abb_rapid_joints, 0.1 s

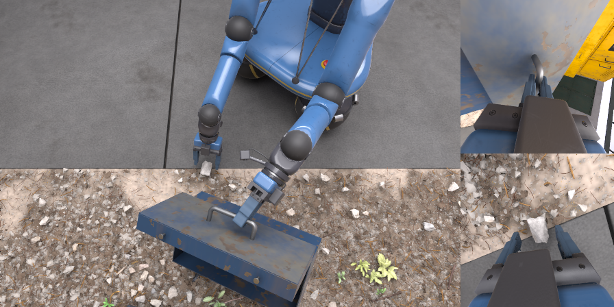R joints -25 30 46 3 -56 -8, 605 37 53, 28 17 -94, 53 -85 0, 72. L joints 15 31 90 11 -56 76, 778 366 431, 91 7 -40, 41 -2 91, 12. Torso joints 16. Camera 1003 543 1267, -35 -34 -87, -70 71 1
T_ROB_R: MoveAbsJ [-24.8,29.6,45.8,2.7,-56.1,-8.0], vmax, fine, tool0;
T_ROB_R: g_MoveTo 72.0;
T_ROB_L: MoveAbsJ [15.1,31.4,90.3,11.5,-56.2,76.4], vmax, fine, tool0;
T_ROB_L: g_MoveTo 11.7;
Set_torso [15.7];

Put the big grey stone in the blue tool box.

T_ROB_R: MoveAbsJ [-24.3,31.1,40.6,3.8,-52.6,-11.2], vmax, fine, tool0;
T_ROB_L: MoveAbsJ [15.0,31.4,92.1,11.3,-56.2,76.3], vmax, fine, tool0;
T_ROB_L: g_MoveTo 0.1;
Set_torso [16.7];
